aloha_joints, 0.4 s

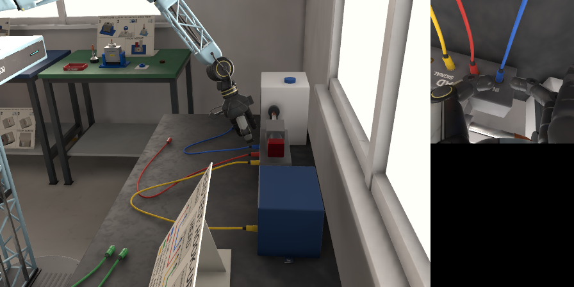R joints -32 72 -20 78 1 15 -69, 888 213 79, 38 -16 -91, -7 98 -20, 26, tips 0 -26 158, 30 121 161, 0 24 160, -30 125 157. Torso joints 770. Camera 910 -1201 749, -10 90 -43, 100 9 -4
[-0.558, 1.261, -0.348, 1.357, 0.025, 0.260, -1.210, 0.17, 0.000, -0.026, 0.158, 0.030, 0.121, 0.161, 0.000, 0.024, 0.160, -0.030, 0.125, 0.157, 0.770]

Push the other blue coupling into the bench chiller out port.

[-0.488, 1.084, -0.161, 1.503, -0.082, 0.268, -1.410, 0.18, 0.000, -0.027, 0.158, 0.030, 0.125, 0.156, 0.000, 0.024, 0.159, -0.030, 0.126, 0.156, 0.770]
